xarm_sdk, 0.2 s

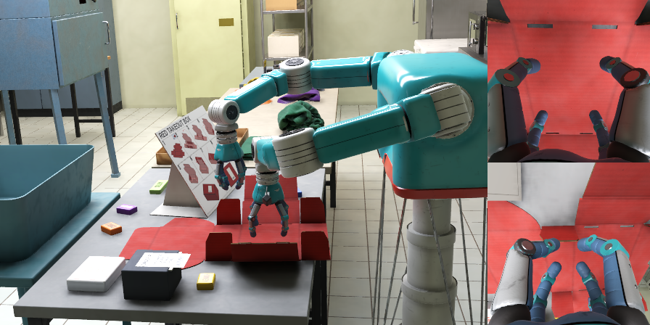R 542 -141 127, -7 1 -100, -71 70 6, 34, tips 0 -24 123, 24 0 123, 0 23 123, -23 0 123. L 429 33 62, 0 0 -100, 69 72 0, 96, tips 0 56 123, 53 0 123, 0 -53 123, -52 0 123. Base. Camera 333 1661 714, 9 -96 -28, -100 -8 -4
right.set_servo_cartesian([541.8, -141.3, 127.2, 176.7, -2.0, -134.3])
right.set_gripper_position(230)
right.move_thumb(0.0, -24.0, 123.1)
right.move_index(23.7, 0.0, 122.6)
right.move_middle(0.0, 23.5, 122.9)
right.move_ring(-23.3, 0.0, 122.7)
left.set_servo_cartesian([428.8, 33.1, 62.2, -179.9, 0.0, 136.2])
left.set_gripper_position(647)
left.move_thumb(0.0, 56.3, 123.0)
left.move_index(52.7, 0.0, 123.1)
left.move_middle(0.0, -53.0, 123.2)
left.move_ring(-52.0, 0.0, 122.9)
base.move(0.0, 0.0, 0.0)

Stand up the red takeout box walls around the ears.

right.set_servo_cartesian([551.4, -136.5, 122.6, 177.7, -2.4, -134.4])
right.set_gripper_position(245)
right.move_thumb(0.0, -24.8, 123.4)
right.move_index(25.1, 0.0, 123.0)
right.move_middle(0.0, 25.1, 123.5)
right.move_ring(-24.6, 0.0, 123.3)
left.set_servo_cartesian([425.8, 36.0, 80.7, -180.4, 0.4, 135.7])
left.set_gripper_position(535)
left.move_thumb(0.0, 49.4, 123.0)
left.move_index(40.8, 0.0, 123.1)
left.move_middle(0.0, -41.0, 123.2)
left.move_ring(-39.0, 0.0, 122.9)
base.move(0.1, 0.0, 0.0)
